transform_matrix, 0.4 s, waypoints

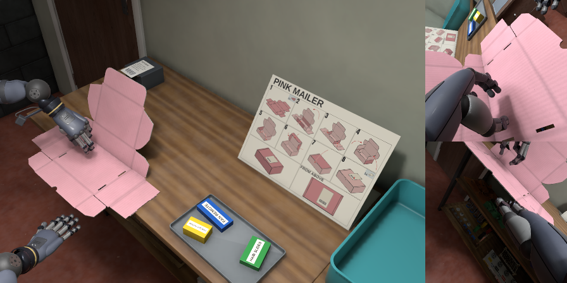R 351 -151 728, 23 10 -97, 88 41 25, 30, tips 56 103 75, 27 144 97, 5 154 102, -17 145 97, -40 123 85. L 620 60 826, 20 0 -98, -11 99 -3, 44, tips 15 -18 124, 24 -77 125, 6 -77 125, -10 -40 66, -22 -39 60. Base. Camera 160 -929 1750, 55 49 -67, 66 -75 0
right matrix: -0.422 0.876 0.232 0.351 0.907 0.409 0.105 -0.151 -0.003 0.255 -0.967 0.728; gripper: 0.030; thumb: 0.056 0.103 0.075; index: 0.027 0.144 0.097; middle: 0.005 0.154 0.102; ring: -0.017 0.145 0.097; little: -0.040 0.123 0.085
left matrix: -0.974 -0.115 0.196 0.620 -0.118 0.993 -0.004 0.060 -0.194 -0.027 -0.981 0.826; gripper: 0.044; thumb: 0.015 -0.018 0.124; index: 0.024 -0.077 0.125; middle: 0.006 -0.077 0.125; ring: -0.010 -0.040 0.066; little: -0.022 -0.039 0.060
base: 0.000 0.000 0.000

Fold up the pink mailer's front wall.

right matrix: -0.425 0.875 0.232 0.358 0.905 0.412 0.105 -0.064 -0.004 0.255 -0.967 0.698; thumb: 0.057 0.104 0.075; index: 0.027 0.143 0.097; middle: 0.005 0.154 0.101
left matrix: -0.974 -0.083 0.211 0.629 -0.085 0.996 0.001 0.045 -0.210 -0.017 -0.977 0.792; gripper: 0.046; thumb: 0.015 -0.017 0.124; index: 0.023 -0.078 0.125; little: -0.021 -0.039 0.060
